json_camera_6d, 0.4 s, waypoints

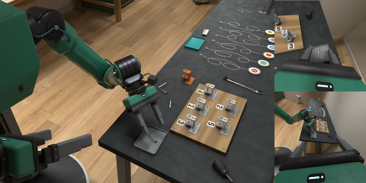R -138 87 493, 61 -11 79, 79 -3 -61, 110. L 53 113 875, 41 91 7, -79 40 -47, 55. Camera 732, 0 -76 -65
{"right": {"position": [-0.138, 0.087, 0.493], "rotation": [-0.087, -0.994, -0.070, 0.790, -0.026, -0.613], "gripper": 0.110}, "left": {"position": [0.053, 0.113, 0.875], "rotation": [0.455, -0.137, -0.880, -0.789, 0.396, -0.470], "gripper": 0.055}}

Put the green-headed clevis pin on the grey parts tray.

{"right": {"position": [-0.138, 0.087, 0.493], "rotation": [-0.087, -0.994, -0.070, 0.789, -0.027, -0.613], "gripper": 0.110}, "left": {"position": [0.031, 0.067, 0.873], "rotation": [0.456, -0.135, -0.880, -0.789, 0.396, -0.469], "gripper": 0.055}}
